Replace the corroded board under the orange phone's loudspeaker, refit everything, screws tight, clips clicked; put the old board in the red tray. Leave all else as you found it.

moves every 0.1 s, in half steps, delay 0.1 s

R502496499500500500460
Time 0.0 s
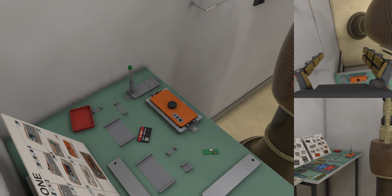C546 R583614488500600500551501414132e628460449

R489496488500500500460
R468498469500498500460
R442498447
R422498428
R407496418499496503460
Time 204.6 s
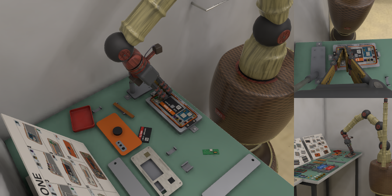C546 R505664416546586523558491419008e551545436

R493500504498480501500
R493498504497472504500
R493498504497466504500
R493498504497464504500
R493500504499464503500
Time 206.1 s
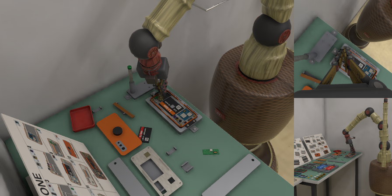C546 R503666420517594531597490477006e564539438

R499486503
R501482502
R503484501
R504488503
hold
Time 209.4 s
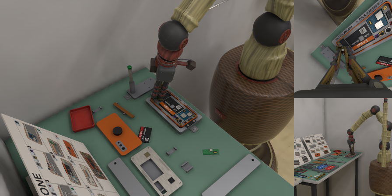C546 R500666418484597520499520402013e581534446

hold
hold
hold
hold
R501500502
hold
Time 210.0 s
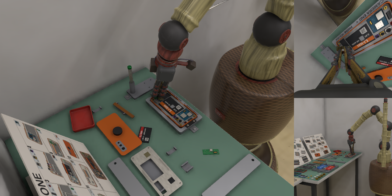C546 R500666418484597520499520402008e581534446

R501496502
R501492502
R501484502
R501476502
R501482502
R501492502
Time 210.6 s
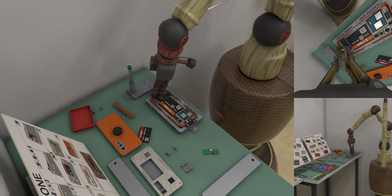C546 R500664418484597520499520402008e582533447

hold
hold
R479486495498498496500
R455478488495494496500
R428482479493490495500
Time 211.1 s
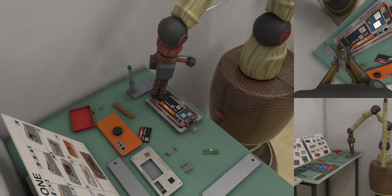C546 R499662417485597519499519402008e581533447

R413490476493488495500
R401492471493488495500
R397494468492488493500
R396496469490486494500
R396496469491486496500
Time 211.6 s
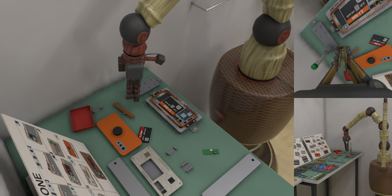C546 R475660410490599512511513401008e564539441

R397496468493486495500
R397496468493486495500
R398502470493486495500
R405504471493488495500
R419510475493490495500
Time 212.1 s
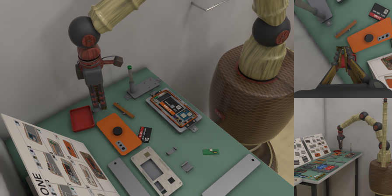C546 R446660401496600504524505403008e540552435

R438514481494492497500
R460520489495494498500
R478518493
R494510497498498501500
hold
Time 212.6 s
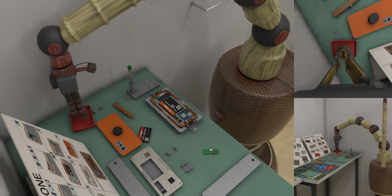C546 R431665396500600500530500405008e526565432

R503496501
hold
hold
hold
R514508501
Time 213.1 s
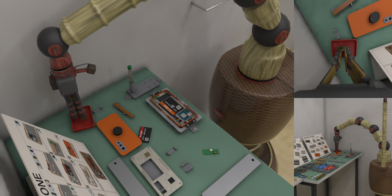C546 R431665396500600499531499405008e526566432

R523520501
R521524500
R509518500
R503508501
R501502502
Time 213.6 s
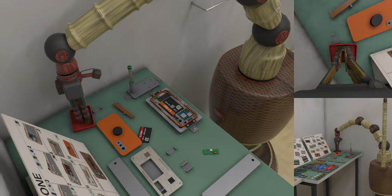C546 R434670396500600499531500405008e527565432

hold
hold
R503500501500500500506
hold
hold
hold
